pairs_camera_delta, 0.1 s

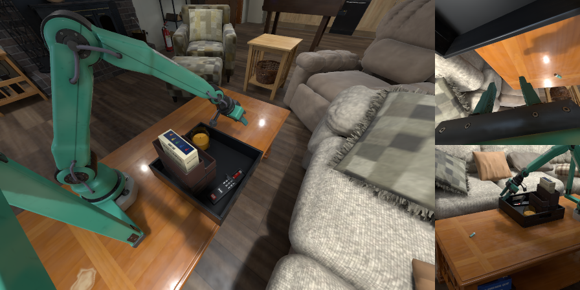R 107 -111 672, 54 29 79, -67 -41 61, 47. Camera 584, 0 -66 -75

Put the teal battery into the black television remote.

position x=+2 y=-50 z=+48 rotation rx=+4.7 ry=+0.6 rz=-4.8
